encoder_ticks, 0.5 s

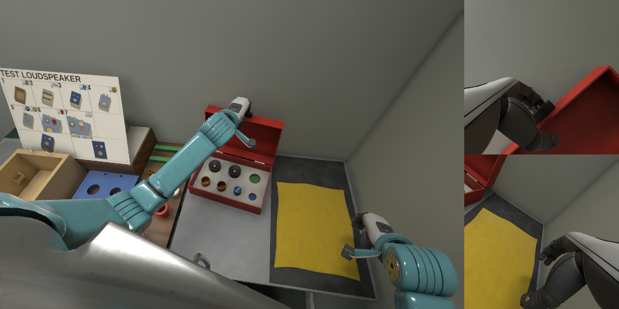R joints -7 12 -13 124 -3 -76 20, 378 -205 153, 0 0 -100, 100 -4 0, 65, tips 15 7 124, 21 87 126, 4 87 125. L joints 20 13 -21 98 -15 -51 36, 595 203 240, 49 5 -87, -87 -8 -49, 46, tips 15 -16 124, 22 -77 126, 4 -77 126. Torso joints 411. Base. Head 24 53. Camera 106 30 719, 56 24 -79, 40 -92 0
1969,2182,1904,3463,2017,1178,2273,65,15,7,124,21,87,126,4,87,125,2280,2199,1812,3161,1873,1473,2453,46,15,-16,124,22,-77,126,4,-77,126,411,0,0,2048,2317,2647

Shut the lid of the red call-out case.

1968,2182,1904,3464,2017,1178,2274,65,15,7,124,21,87,126,4,87,125,2269,2206,1811,3204,1892,1427,2438,23,15,-30,124,21,-68,126,4,-64,125,411,0,0,2048,2316,2647
